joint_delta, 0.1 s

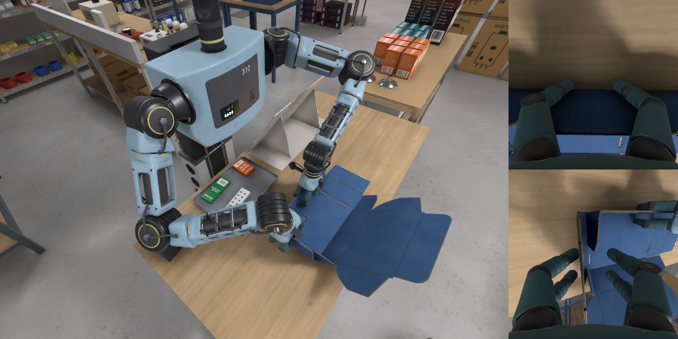R joints 16 31 -26 117 54 -100 -46, 396 -124 921, 1 35 -94, 2 94 35, 37, tips 19 -26 131, 19 27 131, -19 27 131, -19 -33 133. L joints 79 30 -119 110 69 -63 -4, 335 88 818, -4 0 -100, 2 100 0, 52, tips 19 34 131, 19 -34 132, -19 -35 131, -19 33 131. Torso joints 762. Base. Camera 558 -421 1566, -46 49 -74, 77 64 -6

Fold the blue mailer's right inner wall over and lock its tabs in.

R420574618487607552396499t499500500i500500500m500500500r500507499 L489495499477516508477499t500501500i500500499m500505501r500486499 T499 B500500500
